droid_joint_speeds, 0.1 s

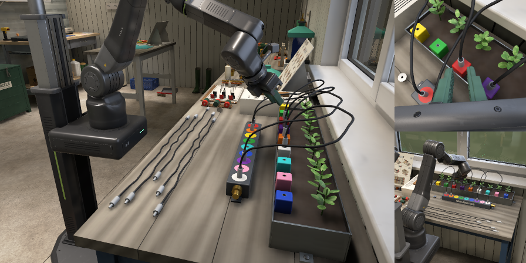R joints 12 40 71 49 51 -82, 693 -40 1008, 50 49 -71, 70 -71 0, 19. Torso joints 453. Base. Camera 678 -957 1278, -24 89 -39, 97 25 -1

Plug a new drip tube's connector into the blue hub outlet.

[0.08, -0.35, -0.18, -0.74, 0.72, 0.37, 0.82, 0.000, 0.000, 0.000, 0.00]
